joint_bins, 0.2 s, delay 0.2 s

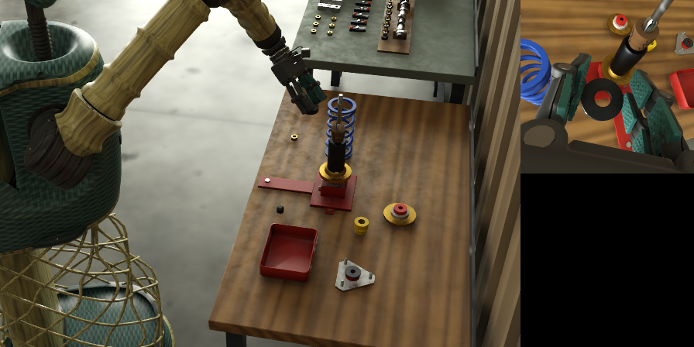R joints 134 -14 42 96 -76 -71 135, 745 117 251, 48 -52 -71, -73 -69 1, 48. Torso joints 578. Base. Camera 280 -1698 1490, 13 77 -63, 98 -17 0

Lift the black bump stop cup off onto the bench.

106 128 134 120 116 114 142 86 128 128 128 128
